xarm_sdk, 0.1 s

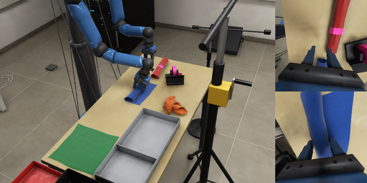R 430 -144 30, -34 0 -94, 94 0 -34, 56. L 399 89 107, -1 0 -100, 100 0 -1, 40. Base. Camera 1190 -1476 1165, -40 69 -60, 89 46 -6
right.set_servo_cartesian([430.4, -143.6, 30.3, -160.1, 0.2, 90.1])
right.set_gripper_position(508)
left.set_servo_cartesian([399.3, 89.4, 106.7, -179.7, 0.1, 90.2])
left.set_gripper_position(362)
base.move(0.0, 0.0, 0.0)

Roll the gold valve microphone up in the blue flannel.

right.set_servo_cartesian([431.3, -143.6, 30.0, -159.9, 0.1, 90.1])
left.set_servo_cartesian([399.8, 89.5, 106.3, -179.7, 0.1, 90.2])
